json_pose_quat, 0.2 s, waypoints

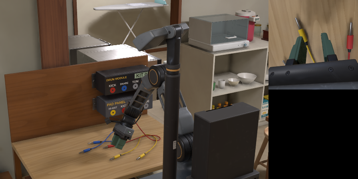R 478 107 54, -3 49 -87, 100 5 -1, 34. Base. Camera -1196 964 987, 82 -47 -33, -49 -87 0
{"arm": {"position": [0.478, 0.107, 0.054], "rotation": [0.188, -0.666, -0.701, -0.173], "gripper": 0.034}, "base": [0.000, 0.000, 0.000]}

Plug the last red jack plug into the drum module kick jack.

{"arm": {"position": [0.543, 0.059, 0.074], "rotation": [0.141, -0.745, -0.632, -0.159]}, "base": [0.000, 0.000, 0.001]}
